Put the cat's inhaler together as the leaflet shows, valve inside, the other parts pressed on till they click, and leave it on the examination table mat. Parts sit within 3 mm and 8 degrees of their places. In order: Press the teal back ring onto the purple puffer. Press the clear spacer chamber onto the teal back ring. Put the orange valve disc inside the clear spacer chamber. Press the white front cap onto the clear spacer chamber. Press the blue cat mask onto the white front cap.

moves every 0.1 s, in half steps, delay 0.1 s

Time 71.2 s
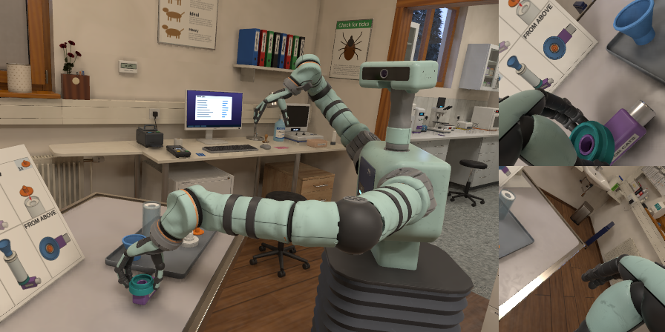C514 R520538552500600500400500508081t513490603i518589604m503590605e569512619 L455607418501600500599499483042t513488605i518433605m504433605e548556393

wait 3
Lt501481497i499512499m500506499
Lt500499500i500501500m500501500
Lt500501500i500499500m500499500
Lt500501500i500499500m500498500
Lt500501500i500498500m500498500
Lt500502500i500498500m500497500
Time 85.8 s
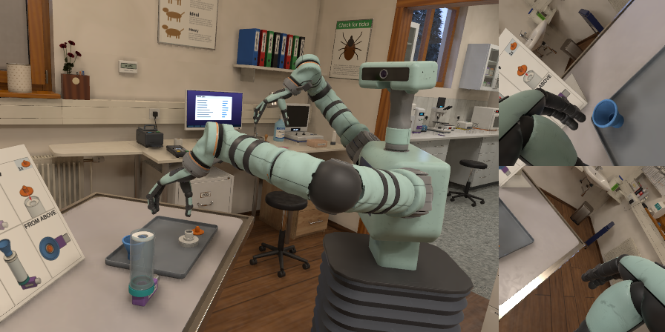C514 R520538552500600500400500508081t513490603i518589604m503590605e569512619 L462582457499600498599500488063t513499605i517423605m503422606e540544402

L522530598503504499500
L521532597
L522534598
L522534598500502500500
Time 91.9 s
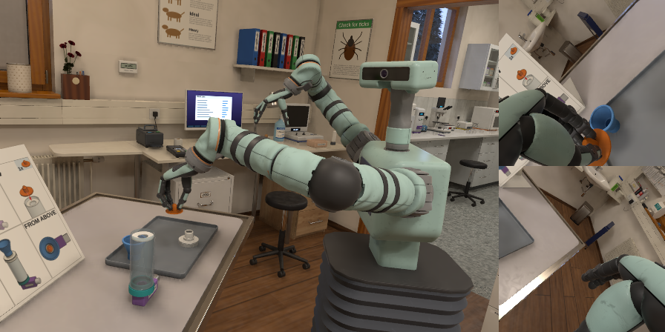C514 R520538552500600500400500508081t513490603i518589604m503590605e569512619 L462578454500600500599500489005t514470604i518452605m504452605e541542402

L486470415498498499500
L486470415500498500500
L485472416500496500500
L487474425
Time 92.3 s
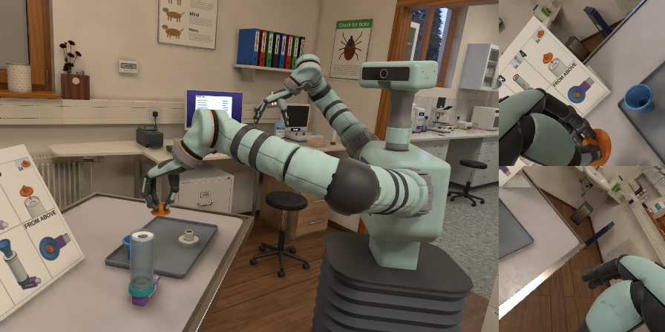C514 R520538552500600500400500508081t513490603i518589604m503590605e569512619 L458572435500600500599500490005t514470604i518452605m504452605e545542397

L490476434
L494482451499498502500
L498488470
L499492487
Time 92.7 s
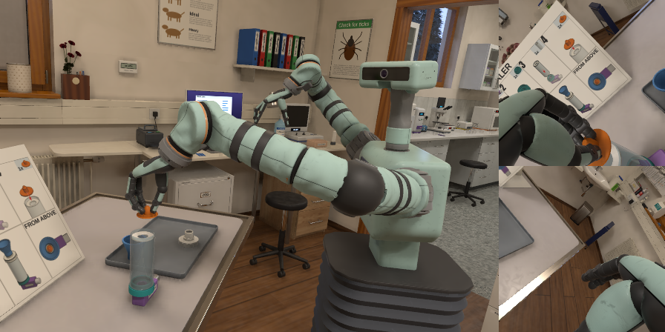C514 R520538552500600500400500508081t513490603i518589604m503590605e569512619 L456568420500600500600500491005t514470604i518452605m504452605e547542396

L501496498
hold
hold
hold
hold
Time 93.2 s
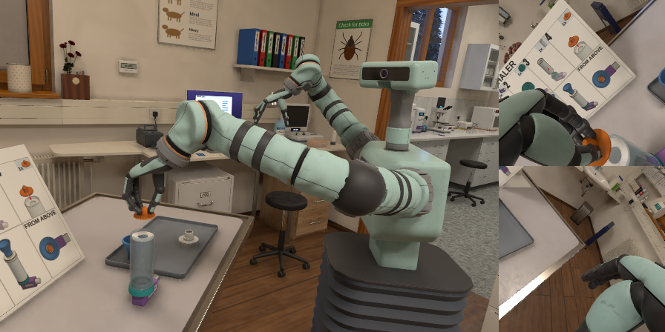C514 R520538552500600500400500508081t513490603i518589604m503590605e569512619 L455567418500600500600500492005t514470604i518452605m504452605e547542396

L503496502
L504496505
hold
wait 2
L502506501
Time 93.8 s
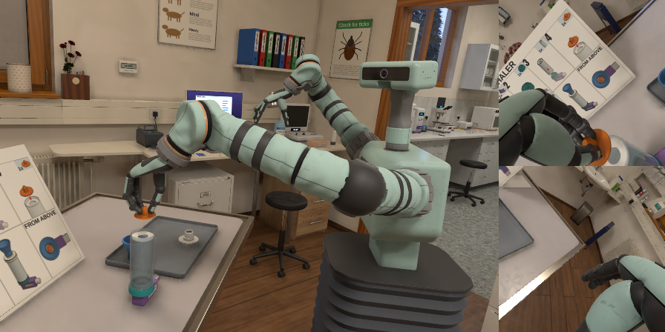C514 R520538552500600500400500508081t513490603i518589604m503590605e569512619 L455567418500600500600500492005t514470604i518452605m504452605e547542396

L500516500501500503500
L501526498502500504500
L501530498502500504500
L501526498
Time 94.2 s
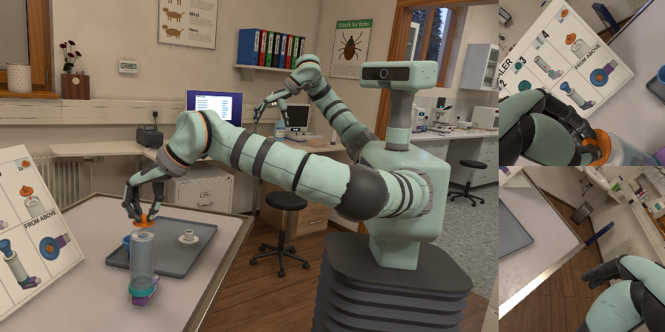C514 R520538552500600500400500508081t513490603i518589604m503590605e569512619 L455572418498600501600502492005t514470604i518452605m504452605e548543395

L502520501502500501500
L503512502
L503510502
hold
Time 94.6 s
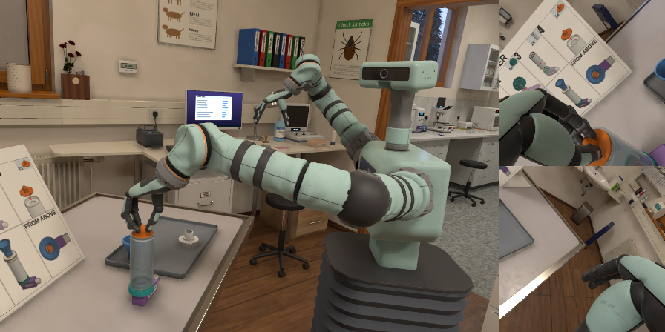C514 R520538552500600500400500508081t513490603i518589604m503590605e569512619 L455577418497600502600503492005t514470604i518452605m504452605e549545393

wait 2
Lt500494498i499504498m500502499
Lt499500500i500501500m500501500
Lt500501500i500499500m500499500
Lt500501500i500498500m500498500
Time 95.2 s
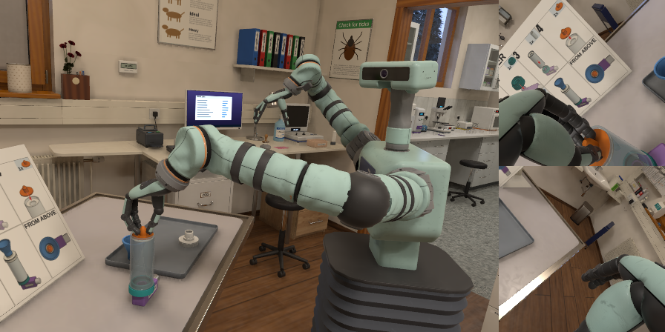C514 R520538552500600500400500508081t513490603i518589604m503590605e569512619 L455578418497600502600503492007t513471605i518451606m503452605e549546393

Lt500502500i500498500m500497500
Lt500502500i500497500m500497500
Lt500505500i500495500m500495500
Lt500503500
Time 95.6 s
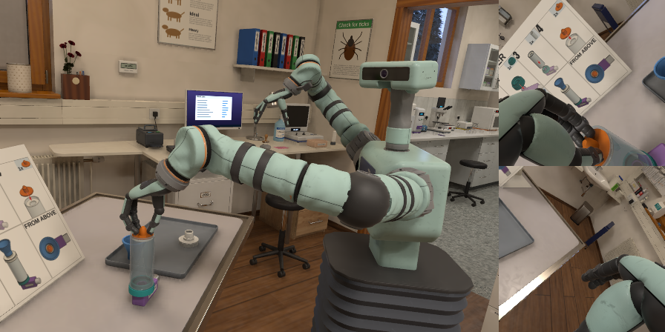C514 R520538552500600500400500508081t513490603i518589604m503590605e569512619 L455578418497600502600503492012t513473605i518449606m503449605e549546393

Li500498500
hold
L503492502
L503486502
L502478501
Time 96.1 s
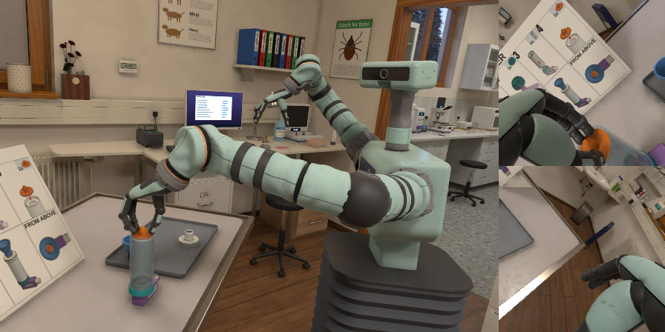C514 R520538552500600500400500508081t513490603i518589604m503590605e569512619 L455578418497600502600503492018t513476605i518445606m503445605e549546393

L502472501
L503470502
L504472500
L503478502
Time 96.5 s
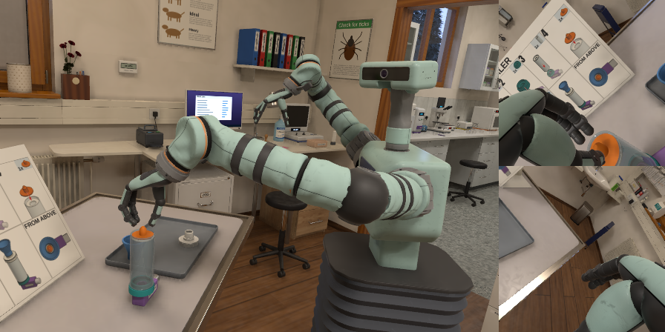C514 R520538552500600500400500508081t513490603i518589604m503590605e569512619 L455573418498600502600503492018t513476605i518445606m503445605e548544394

L502488501
hold
hold
hold
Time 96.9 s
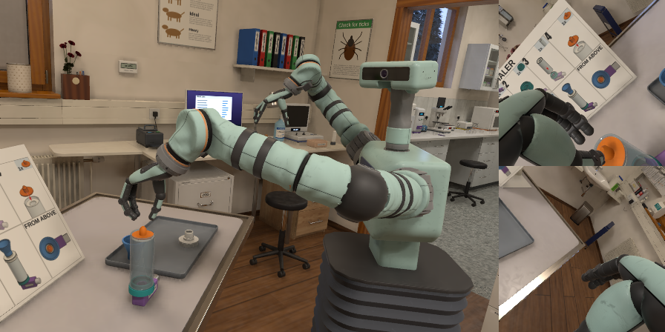C514 R520538552500600500400500508081t513490603i518589604m503590605e569512619 L455570418498600502600503492018t513476605i518445606m503445605e548543395

L505500510500496500500t500505500i500495500m500495500e498492503
L508506524500492500500t500511500i500490500m500490500
L512514544500490500500t500515500i500485500m500485500
L513520561500486500500t500518500i500483500m500483500
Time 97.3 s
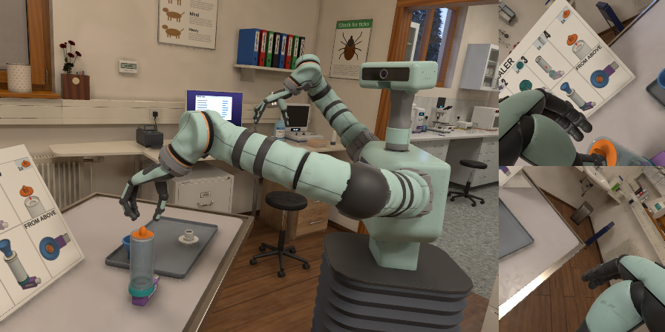C514 R520538552500600500400500508081t513490603i518589604m503590605e569512619 L455572421498600502600503496031t513483605i518438606m503438605e548542395

L516528575498484499500t500516500i500484500m500485500
L518532586498482499500m500490500
L520534591501482498500
L521534592501482498500
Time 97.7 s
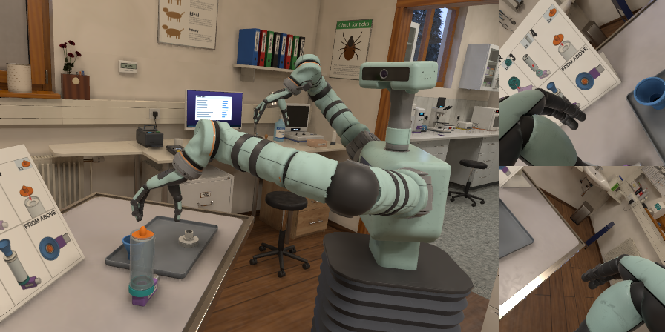C514 R520538552500600500400500508081t513490603i518589604m503590605e569512619 L458579438498600500600502509066t513500605i518421606m503421605e545542397

L521534590500482500500
L521534590500482500500
L520534591499482497500
L521536590499482497500
